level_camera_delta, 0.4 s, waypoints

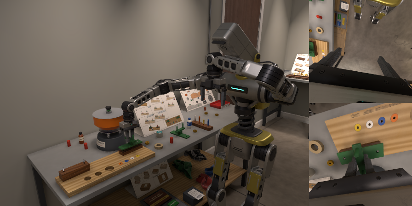R -167 669 1350, 0 100 -3, -75 -2 -66, 21. L 280 381 1177, 0 100 0, 67 0 -75, 110. Base. Camera 773, -1 31 95, 100 3 0

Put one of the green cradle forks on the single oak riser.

R500507504495500500479 L500500500 B500500500
